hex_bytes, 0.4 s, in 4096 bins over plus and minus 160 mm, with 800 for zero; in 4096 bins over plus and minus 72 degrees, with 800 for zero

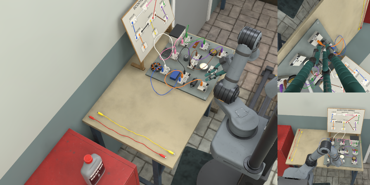R 309 1550 1179, -65 76 6, -40 -28 -87, 21. Base. Camera 1653, -5 82 57, 100 6 0

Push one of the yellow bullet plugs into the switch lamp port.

5E5C1B64C82895F8ACCF4800800800
